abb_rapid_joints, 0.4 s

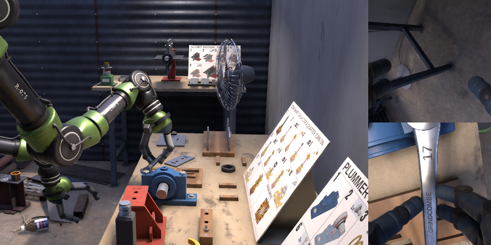R joints -46 28 83 -38 -99 -116, 507 136 902, -4 -1 -100, -88 48 3, 11, tips 0 -14 145, 12 14 146, -12 13 146. L joints 3 -42 116 1 -68 10, 282 244 711, 70 14 -70, -68 -19 -71, 80, tips 0 50 145, 12 -48 146, -12 -48 146. Torso joints 612. Base. Camera 287 -1050 1350, 24 93 -27, 97 -25 0
T_ROB_R: MoveAbsJ [-46.5,28.0,82.9,-37.7,-99.0,-115.5], vmax, fine, tool0;
T_ROB_R: g_MoveTo 10.8;
T_ROB_R: Set_thumb [0.0,-14.4,144.6];
T_ROB_R: Set_index [11.5,14.2,146.2];
T_ROB_R: Set_middle [-11.5,12.8,146.3];
T_ROB_L: MoveAbsJ [3.1,-42.2,115.9,1.4,-68.1,10.1], vmax, fine, tool0;
T_ROB_L: g_MoveTo 80.2;
T_ROB_L: Set_thumb [0.0,49.7,145.0];
T_ROB_L: Set_index [11.5,-47.5,146.5];
T_ROB_L: Set_middle [-11.5,-47.8,146.4];
Set_torso [612.0];
Set_base [0.0,0.0,0.0];

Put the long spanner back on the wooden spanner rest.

T_ROB_R: MoveAbsJ [-47.2,29.9,79.9,-37.3,-98.0,-114.4], vmax, fine, tool0;
T_ROB_R: g_MoveTo 0.0;
T_ROB_R: Set_thumb [0.0,-1.2,139.5];
T_ROB_R: Set_index [11.5,-0.1,140.1];
T_ROB_R: Set_middle [-11.5,-0.3,141.0];
T_ROB_L: g_MoveTo 80.3;
T_ROB_L: Set_thumb [0.0,49.5,145.0];
T_ROB_L: Set_index [11.5,-47.8,146.5];
T_ROB_L: Set_middle [-11.5,-48.0,146.4];
Set_base [-0.2,0.0,0.0];
